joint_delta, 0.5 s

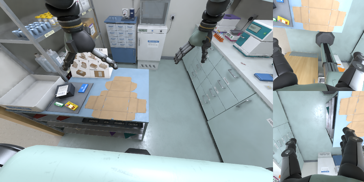R joints 135 22 -136 76 -78 46 41, 607 -254 1255, 0 0 -100, 0 100 0, 126, tips 0 -75 145, 23 74 147, 0 74 147, -23 74 147. L joints 158 36 -130 116 -75 49 -112, 432 223 1299, 0 0 -100, 0 -100 0, 126, tips 0 102 125, 23 -103 129, 0 -103 129, -23 -103 129. Torso joints 829. Base. Head 5 52. Camera 130 9 1549, 62 5 -79, 8 -100 0

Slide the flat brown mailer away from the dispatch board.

R500501500500500500499500 L458611510590525334836500t500488510i500513508m500513508r500513508 B500500500 E499500
